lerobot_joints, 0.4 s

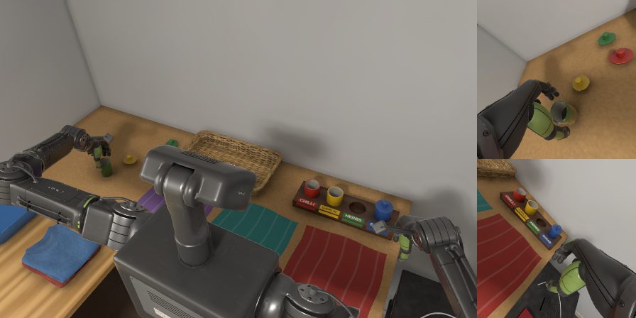R joints 60 92 -50 127 84 -62 21, 395 -339 141, 1 0 -100, 96 29 1, 43, tips 15 18 124, 24 76 126, 6 76 125, -10 40 66, -22 39 59. L joints 52 108 -71 88 90 -37 19, 336 685 64, 0 0 -100, -85 -52 0, 69, tips 15 -5 124, 23 -89 126, 6 -89 125, -10 -40 66, -21 -39 60. Torso joints 330. Base. Camera -290 -307 971, 63 41 -66, 51 -86 -5
{"right_j1.pos": 59.8, "right_j2.pos": 91.8, "right_j3.pos": -50.1, "right_j4.pos": 126.5, "right_j5.pos": 83.8, "right_j6.pos": -62.1, "right_j7.pos": 21.3, "right_grip.pos": 45, "right_thumb_x.pos": 14.7, "right_thumb_y.pos": 17.8, "right_thumb_z.pos": 124.3, "right_index_x.pos": 23.9, "right_index_y.pos": 75.8, "right_index_z.pos": 125.6, "right_middle_x.pos": 5.9, "right_middle_y.pos": 75.8, "right_middle_z.pos": 125.5, "right_ring_x.pos": -9.6, "right_ring_y.pos": 40.2, "right_ring_z.pos": 66.2, "right_little_x.pos": -21.5, "right_little_y.pos": 39.0, "right_little_z.pos": 59.4, "left_j1.pos": 52.4, "left_j2.pos": 107.7, "left_j3.pos": -71.4, "left_j4.pos": 87.6, "left_j5.pos": 90.1, "left_j6.pos": -37.2, "left_j7.pos": 18.6, "left_grip.pos": 72, "left_thumb_x.pos": 14.9, "left_thumb_y.pos": -4.7, "left_thumb_z.pos": 124.3, "left_index_x.pos": 23.5, "left_index_y.pos": -89.1, "left_index_z.pos": 125.5, "left_middle_x.pos": 5.8, "left_middle_y.pos": -88.9, "left_middle_z.pos": 125.2, "left_ring_x.pos": -9.9, "left_ring_y.pos": -40.2, "left_ring_z.pos": 66.5, "left_little_x.pos": -20.8, "left_little_y.pos": -38.9, "left_little_z.pos": 59.6, "t1.pos": 329.8, "forward.pos": 0.0, "left.pos": 0.0, "turn_left.pos": 0.0}

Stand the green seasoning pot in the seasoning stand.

{"right_j1.pos": 59.8, "right_j2.pos": 91.8, "right_j3.pos": -50.1, "right_j4.pos": 126.5, "right_j5.pos": 83.8, "right_j6.pos": -62.1, "right_j7.pos": 21.3, "right_grip.pos": 45, "right_thumb_x.pos": 14.8, "right_thumb_y.pos": 16.9, "right_thumb_z.pos": 124.3, "right_index_x.pos": 23.8, "right_index_y.pos": 76.2, "right_index_z.pos": 125.6, "right_middle_x.pos": 5.8, "right_middle_y.pos": 75.0, "right_middle_z.pos": 125.4, "right_ring_x.pos": -9.6, "right_ring_y.pos": 40.1, "right_ring_z.pos": 66.2, "right_little_x.pos": -21.4, "right_little_y.pos": 39.1, "right_little_z.pos": 59.4, "left_j1.pos": 51.9, "left_j2.pos": 107.1, "left_j3.pos": -72.6, "left_j4.pos": 87.5, "left_j5.pos": 89.5, "left_j6.pos": -35.5, "left_j7.pos": 19.4, "left_grip.pos": 72, "left_thumb_x.pos": 14.9, "left_thumb_y.pos": -5.0, "left_thumb_z.pos": 124.3, "left_index_x.pos": 23.5, "left_index_y.pos": -88.2, "left_index_z.pos": 125.5, "left_middle_x.pos": 5.8, "left_middle_y.pos": -88.7, "left_middle_z.pos": 125.2, "left_ring_x.pos": -10.0, "left_ring_y.pos": -40.1, "left_ring_z.pos": 66.7, "left_little_x.pos": -20.5, "left_little_y.pos": -38.9, "left_little_z.pos": 59.6, "t1.pos": 329.8, "forward.pos": -0.1, "left.pos": -0.1, "turn_left.pos": 0.0}
